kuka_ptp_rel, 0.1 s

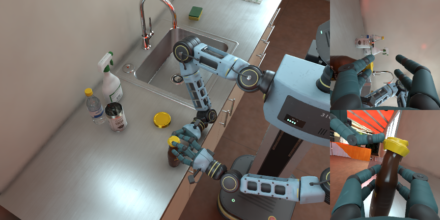R joints 51 101 -125 133 -81 -82 -140, 345 -398 99, 98 -16 8, -17 -96 22, 23, tips 20 -14 129, 19 25 132, -19 22 131, -19 -23 131. L joints 83 -18 -108 59 -138 -28 47, 377 -371 212, -15 -99 4, 0 4 100, 44, tips 19 30 131, 19 -30 131, -19 -39 132, -19 29 131. Torso joints 748. Camera 824 -126 1138, -49 -32 -81, -49 87 -4

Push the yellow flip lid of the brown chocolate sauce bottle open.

R: GRIP(8.8)
L: PTP_REL {A1 0.00, A2 -0.05, A3 -0.02, A4 -0.07, A5 0.00, A6 -0.02, A7 0.03}
L: GRIP(43.9)
L: SET_middle({middle_x 0.0, middle_y 1.7, middle_z -1.0})
